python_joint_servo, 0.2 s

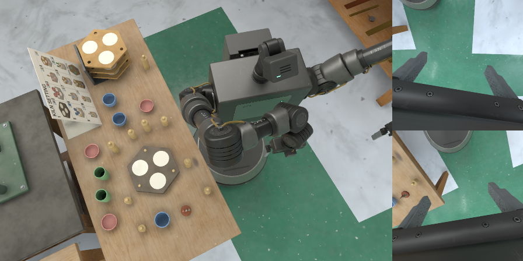R joints 135 -2 -87 114 -69 41 -145, 317 34 393, 0 0 -100, 0 100 0, 110. L joints 4 133 -4 127 -61 34 133, 324 496 345, 0 0 -100, 0 100 0, 110. Torso joints 750. Base. Camera 556 -322 1495, -33 4 -94, 19 98 -2
right.servo_j([2.357, -0.030, -1.513, 1.996, -1.200, 0.711, -2.523])
right.gripper.move(0.110)
left.servo_j([0.067, 2.325, -0.076, 2.216, -1.068, 0.587, 2.315])
left.gripper.move(0.110)
torso.move(0.750)
base.move(0.000, 0.000, 0.000)

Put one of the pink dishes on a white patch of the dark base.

right.servo_j([2.354, -0.028, -1.518, 1.994, -1.201, 0.710, -2.531])
left.servo_j([0.056, 2.327, -0.069, 2.212, -1.065, 0.586, 2.318])
base.move(-0.001, 0.000, -0.016)
